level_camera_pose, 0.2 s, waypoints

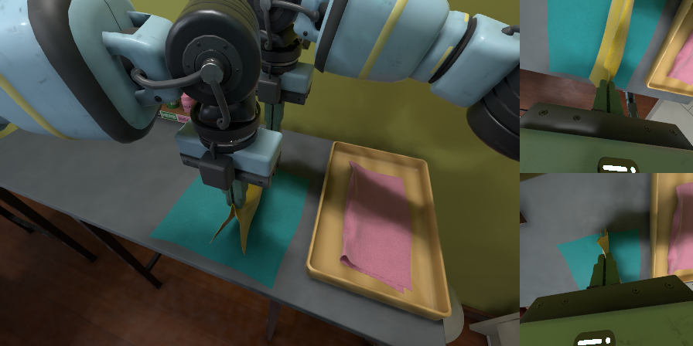R 26 283 367, -1 100 0, 94 0 -35, 2. L -35 284 200, -1 100 0, 94 0 -34, 2. Base. Head -3 49. Camera 416, 0 75 66, 100 0 0
R507571342499600500594500465002 L491571300499600500594500466002 B500500500 E500500

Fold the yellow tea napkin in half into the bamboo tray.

R507571342499600500594500465000 L491571300499600500594500466005 B495475499
